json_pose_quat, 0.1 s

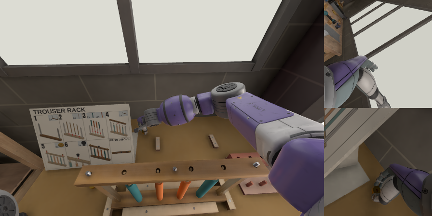R 581 -125 29, 0 0 -100, 99 11 0, 21, tips 16 28 124, 23 63 125, 6 64 125, -10 41 57. L 563 216 589, 75 -65 9, -65 -76 0, 96, tips 15 12 123, 21 -106 124, 4 -106 125, -13 -107 122. Base. Head -27 40. Camera 164 -38 558, 68 -34 -65, -45 -89 0
{"right": {"position": [0.581, -0.125, 0.029], "rotation": [0.000, 0.668, 0.744, 0.001], "gripper": 0.021, "thumb": [0.016, 0.028, 0.124], "index": [0.023, 0.063, 0.125], "middle": [0.006, 0.064, 0.125], "ring": [-0.010, 0.041, 0.057]}, "left": {"position": [0.563, 0.216, 0.589], "rotation": [0.257, 0.632, -0.236, 0.692], "gripper": 0.096, "thumb": [0.015, 0.012, 0.123], "index": [0.021, -0.106, 0.124], "middle": [0.004, -0.106, 0.125], "ring": [-0.013, -0.107, 0.122]}, "base": [0.000, 0.000, 0.000], "head": [-0.467, 0.702]}

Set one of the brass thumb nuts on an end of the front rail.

{"right": {"position": [0.581, -0.125, 0.066], "rotation": [0.000, 0.668, 0.744, 0.000], "gripper": 0.006, "thumb": [0.016, 0.038, 0.122], "index": [0.023, 0.060, 0.124], "middle": [0.006, 0.059, 0.123], "ring": [-0.010, 0.042, 0.057]}}
